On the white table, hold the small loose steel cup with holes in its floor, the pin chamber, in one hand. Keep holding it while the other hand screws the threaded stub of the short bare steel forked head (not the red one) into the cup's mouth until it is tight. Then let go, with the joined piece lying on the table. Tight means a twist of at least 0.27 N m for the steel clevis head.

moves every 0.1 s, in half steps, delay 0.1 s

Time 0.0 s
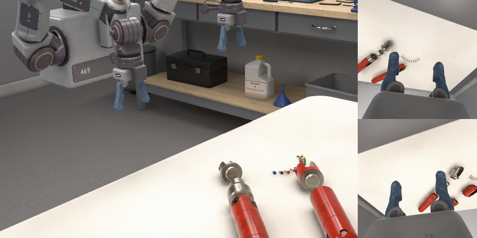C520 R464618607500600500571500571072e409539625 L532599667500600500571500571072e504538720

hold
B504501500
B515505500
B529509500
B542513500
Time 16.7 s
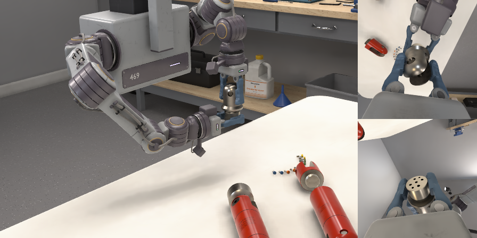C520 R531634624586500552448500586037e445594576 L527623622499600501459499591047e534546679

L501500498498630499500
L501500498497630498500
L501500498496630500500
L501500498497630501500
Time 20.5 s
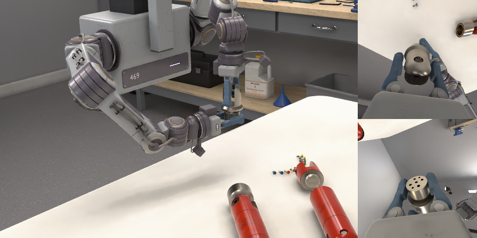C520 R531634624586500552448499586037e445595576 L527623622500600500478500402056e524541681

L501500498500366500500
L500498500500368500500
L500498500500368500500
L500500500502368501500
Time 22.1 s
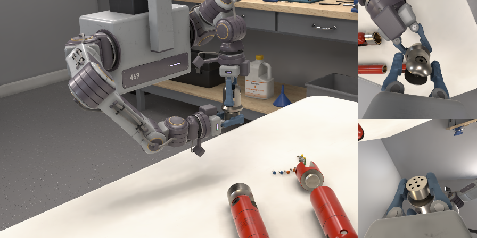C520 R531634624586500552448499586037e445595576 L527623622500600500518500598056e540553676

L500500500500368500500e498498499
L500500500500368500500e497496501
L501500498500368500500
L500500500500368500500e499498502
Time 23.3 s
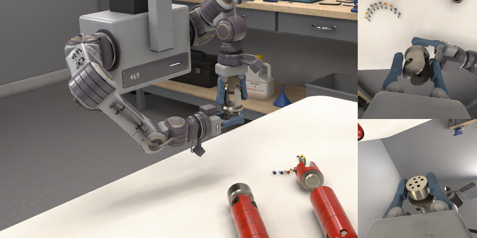C520 R531634624586500552448499586037e445595576 L527623622500600500415500447056e541555675

L500500500500492500500
hold
L500500500500500500460
L501500498500500500460
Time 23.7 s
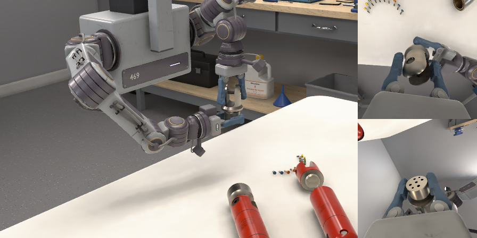C520 R531634624586500552448499586037e445595576 L527623622500600500418500442056e541555675

L501500498500500500460
L500500500500500500460
L500500500500500500490
L500500500500500500490
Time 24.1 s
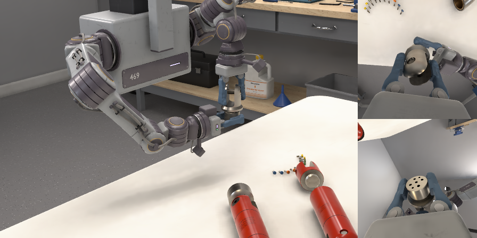C520 R530634624586500552448499586037e445595576 L527623622500600500419500442048e542555675

L501500498500500500490
hold
hold
hold
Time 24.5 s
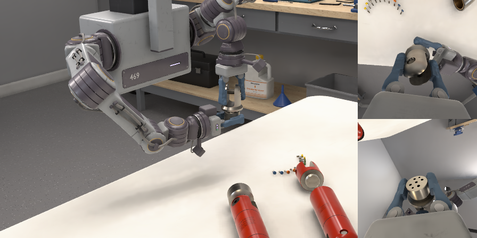C520 R531634624586500552448499586037e445595576 L527623622500600500419500442047e541555675

L500500500
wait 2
L500500500500526500500
L501500498500556500500
L500500500500590500500
L500500500500612500500e482476510
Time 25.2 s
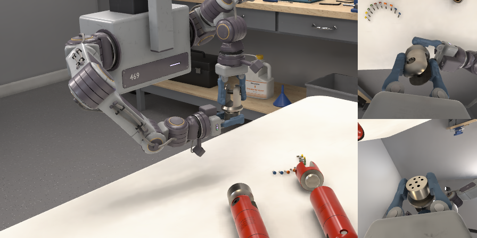C520 R531634624586500552448499586037e445595576 L527623622500600500406500467047e541553676

L500500500500624500500
L500500500500628500500
L501500498500630500500
L501500498498630499500
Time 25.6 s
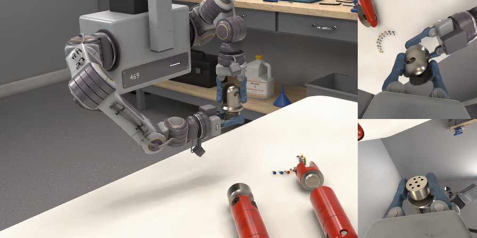C520 R531634624586500552448499586037e445595576 L527623622500600500406500533047e538550677

L501500498498630499500
L500500500498630499500
L501500498498630499500
L501500498498630499500
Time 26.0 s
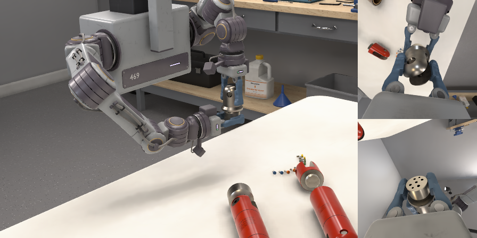C520 R531634624586500552448500586037e445595576 L527623622499600500468500595047e533546679

L501500498498630499500
L501500498498630499500
L501500498498630499500
L501500498498630499500
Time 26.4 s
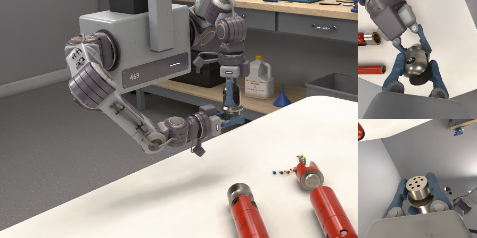C520 R531634624586500552448500586037e445595576 L527623622499600501546500589047e529543680

L501500498498630499500
L501500498498630499500
L501500498498630499500
L501500498498630499500
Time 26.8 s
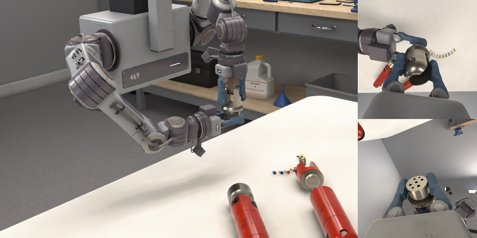C520 R531634624586500552448499586037e445595576 L527623623500600501596500529047e524541681

L501500498498630499500
L501500498500630500500e484496499
L499500497500630500500e494500499
L499500497500630500500e500500500
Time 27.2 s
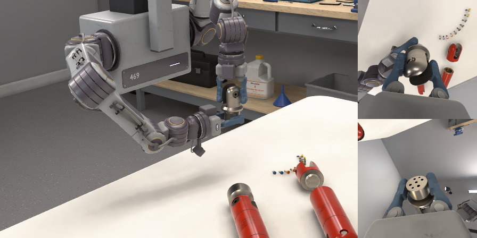C520 R531634624586500552448499586037e445595576 L527623623500600500587500452047e520540680

L501500498500630500500e497500501
L501500498500630500500e500500500
L501500498500630500500e502500501
L501500498498630499500e502500501
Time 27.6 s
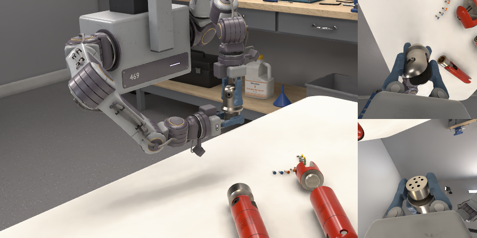C520 R531634624586500552448499586037e445595576 L528623622500600501526501403047e520540680

L500500500498630499500e500500500
L500500500498630499500
L500500500500620500500e496500500
L501500498500606500500
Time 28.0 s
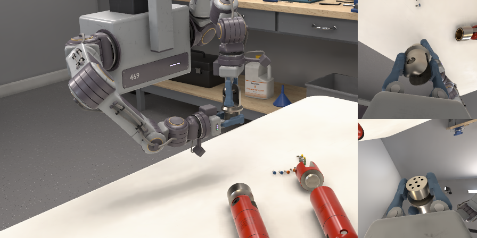C520 R531634624586500552448499586037e445595576 L527624623500600500450500413047e519540680

L501500498500582500500e503500499
L501500498498560499500
L500500500498538499500
L500500500500522500510
